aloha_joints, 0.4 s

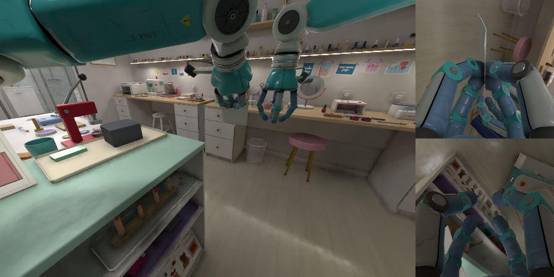R joints 91 51 -89 79 102 -79 -110, 543 -241 156, 0 0 -100, -90 43 0, 26, tips 0 -20 123, 20 0 123, 0 20 123, -20 0 123. L joints 80 10 -62 85 -144 78 106, 534 -115 202, 64 -30 -71, 75 43 51, 2, tips 0 8 122, 7 0 122, 0 -7 122, -8 0 121. Torso joints 458. Base. Head -6 24. Camera 168 -10 265, 91 -9 -41, -10 -100 0
[1.389, 0.180, -1.077, 1.481, -2.509, 1.363, 1.852, 0.02, 0.000, 0.008, 0.122, 0.007, 0.000, 0.122, 0.000, -0.007, 0.122, -0.008, 0.000, 0.121, 1.592, 0.895, -1.554, 1.380, 1.786, -1.376, -1.928, 0.21, 0.000, -0.020, 0.123, 0.020, 0.000, 0.123, 0.000, 0.020, 0.123, -0.020, 0.000, 0.123, 0.458, 0.000, 0.000, 0.000, -0.099, 0.421]

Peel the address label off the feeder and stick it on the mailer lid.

[1.388, 0.181, -1.076, 1.481, -2.509, 1.363, 1.854, 0.00, 0.001, 0.005, 0.121, -0.002, -0.001, 0.117, 0.000, -0.001, 0.118, -0.005, 0.003, 0.119, 1.593, 0.890, -1.554, 1.374, 1.786, -1.378, -1.929, 0.21, 0.000, -0.020, 0.124, 0.020, 0.000, 0.123, 0.000, 0.020, 0.123, -0.020, 0.000, 0.123, 0.458, 0.006, -0.009, 0.208, -0.098, 0.421]
